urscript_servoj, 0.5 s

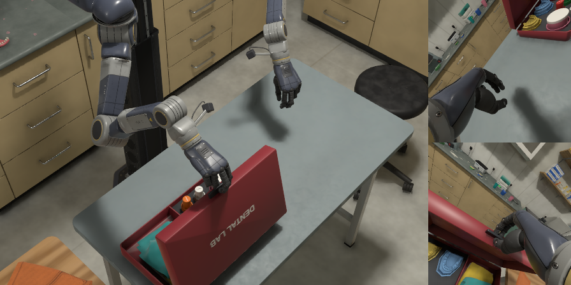R joints 49 54 -40 91 35 -77 7, 612 -345 1114, 26 -1 -96, 96 -3 26, 6, tips 16 37 124, 24 58 125, 6 58 124, -10 42 58, -21 41 53. L joints 67 71 -108 115 43 -51 37, 439 169 943, 0 0 -100, -91 42 0, 20, tips 15 -29 124, 24 -64 125, 7 -64 125, -10 -41 66, -21 -39 60. Torso joints 654. Base. Camera 1246 -1075 2353, -45 50 -74, 74 67 0
servoj([0.8550, 0.9417, -0.7024, 1.5856, 0.6080, -1.3387, 0.1237]) # right
rq_move(239) # right
set_thumb([0.016, 0.037, 0.124]) # right
set_index([0.024, 0.058, 0.125]) # right
set_middle([0.006, 0.058, 0.124]) # right
set_ring([-0.010, 0.042, 0.058]) # right
set_little([-0.021, 0.041, 0.053]) # right
servoj([1.1642, 1.2315, -1.8868, 2.0084, 0.7523, -0.8980, 0.6478]) # left
rq_move(201) # left
set_thumb([0.015, -0.029, 0.124]) # left
set_index([0.024, -0.064, 0.125]) # left
set_middle([0.007, -0.064, 0.125]) # left
set_ring([-0.010, -0.041, 0.066]) # left
set_little([-0.021, -0.039, 0.060]) # left
set_torso([0.654])
set_base([0.000, 0.000, 0.0000])

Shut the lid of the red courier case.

servoj([1.0492, 0.6150, -0.7334, 1.8976, 0.5436, -1.2206, 0.0029]) # right
rq_move(233) # right
set_thumb([0.016, 0.036, 0.124]) # right
set_index([0.023, 0.059, 0.125]) # right
set_middle([0.006, 0.059, 0.125]) # right
set_ring([-0.010, 0.041, 0.063]) # right
set_little([-0.021, 0.039, 0.057]) # right
servoj([1.1619, 1.2315, -1.8860, 2.0053, 0.7535, -0.8977, 0.6472]) # left
set_thumb([0.015, -0.028, 0.124]) # left
set_index([0.024, -0.065, 0.125]) # left
set_middle([0.007, -0.065, 0.125]) # left
set_base([0.000, 0.000, -0.0002])
